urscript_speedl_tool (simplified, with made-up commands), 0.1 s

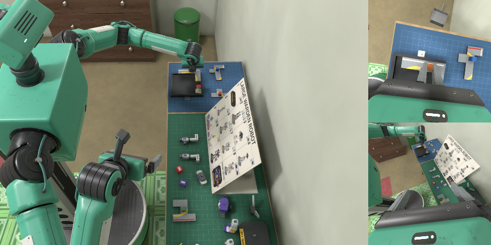R -124 722 427, 25 66 70, 96 -10 -25, 110. L 48 1122 1200, 0 91 41, 100 -1 2, 14. Base. Camera 1186, 0 80 60, 100 0 0

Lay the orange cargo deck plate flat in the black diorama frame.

right: speedl(in_tool([0.000, 0.000, 0.000, 0.00, 0.00, 0.00]), a=5)
right: rq_move(0)
left: speedl(in_tool([-0.038, -0.005, 0.044, 0.00, 0.09, -0.01]), a=5)
left: rq_move(255)
set_base([0.000, 0.000, 0.00])
